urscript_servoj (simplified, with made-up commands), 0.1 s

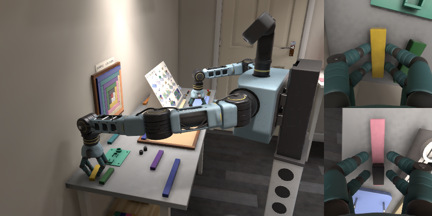R joints 84 66 -92 103 86 -83 6, 466 -310 42, 0 0 -100, 85 53 0, 28, tips 19 -22 131, 19 22 131, -19 22 131, -19 -22 131. L joints 85 48 -98 47 96 -79 27, 575 457 19, 0 0 -100, -88 -47 0, 20, tips 18 18 131, 19 -18 132, -19 -18 131, -19 18 131. Torso joints 630. Base. Camera -154 1069 675, 50 -78 -38, -85 -53 -1
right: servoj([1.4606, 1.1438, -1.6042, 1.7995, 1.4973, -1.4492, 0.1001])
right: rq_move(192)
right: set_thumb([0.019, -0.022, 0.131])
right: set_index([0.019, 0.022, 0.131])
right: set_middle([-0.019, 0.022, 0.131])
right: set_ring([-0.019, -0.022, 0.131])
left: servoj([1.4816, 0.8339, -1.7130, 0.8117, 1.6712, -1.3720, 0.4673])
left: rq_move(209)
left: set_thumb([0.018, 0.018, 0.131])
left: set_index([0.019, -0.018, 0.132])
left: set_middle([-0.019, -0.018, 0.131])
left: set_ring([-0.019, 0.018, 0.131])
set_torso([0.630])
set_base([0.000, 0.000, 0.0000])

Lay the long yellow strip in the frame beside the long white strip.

right: set_thumb([0.019, -0.021, 0.131])
right: set_index([0.019, 0.021, 0.131])
right: set_ring([-0.019, -0.021, 0.131])
left: servoj([1.4860, 0.8378, -1.7128, 0.8190, 1.6700, -1.3758, 0.4710])
left: rq_move(244)
left: set_thumb([0.018, 0.014, 0.129])
left: set_index([0.019, -0.012, 0.129])
left: set_middle([-0.019, -0.013, 0.128])
left: set_ring([-0.019, 0.013, 0.129])
set_base([0.000, 0.000, 0.0003])
